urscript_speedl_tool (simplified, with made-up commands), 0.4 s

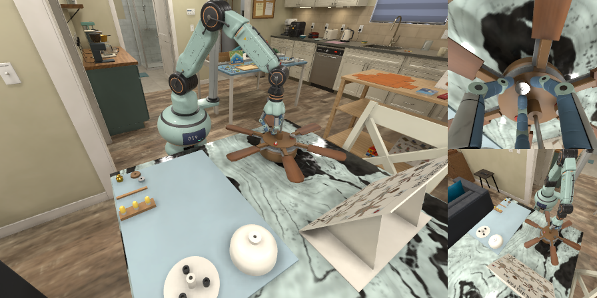R 228 473 842, 1 100 0, 91 -1 -41, 33, tips 0 -25 147, 21 12 147, -21 12 147. Base. Camera 574, 0 57 82, 100 0 0

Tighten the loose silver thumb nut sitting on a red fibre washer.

speedl(in_tool([0.000, -0.001, 0.001, 0.01, 0.01, -0.03]), a=5)
rq_move(208)
set_thumb([0.000, 0.015, 0.000])
set_index([-0.014, -0.007, 0.000])
set_middle([0.011, -0.007, -0.001])
set_base([0.000, 0.000, 0.000])
